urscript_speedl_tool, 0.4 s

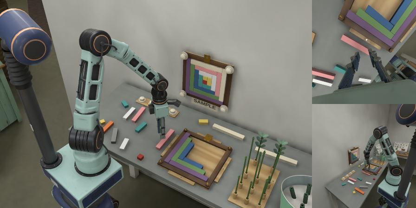R -8 1119 1101, 2 100 -9, 24 -9 -97, 35. Base. Camera 1205, -2 65 76, 100 3 0

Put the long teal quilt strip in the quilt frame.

speedl(in_tool([-0.125, -0.217, -0.014, 0.14, 0.08, -1.16]), a=5)
rq_move(191)
set_base([0.000, 0.000, 0.000])
